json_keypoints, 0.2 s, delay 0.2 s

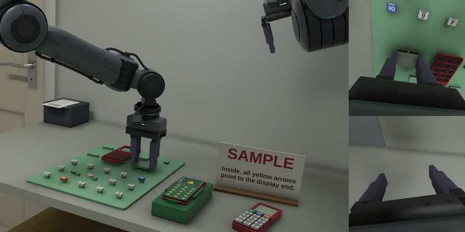R 595 -187 364, 30 -30 -91, -11 93 -34, 94. L 408 122 26, 0 0 -100, 0 100 0, 43. Base. Camera -502 -337 406, 90 38 -24, 40 -91 8
{"right": {"points": [559.0, -151.3, 472.6, 600.8, -240.2, 383.2, 588.7, -133.7, 344.3]}, "left": {"points": [407.7, 121.7, 146.5, 407.5, 153.1, 26.4, 407.7, 90.1, 26.5]}, "base": [0.0, 0.0, 0.000]}

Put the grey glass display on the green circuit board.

{"left": {"points": [397.5, 103.8, 168.9, 397.3, 131.8, 48.9, 397.5, 75.7, 48.9]}, "base": [-0.1, 0.2, 0.000]}
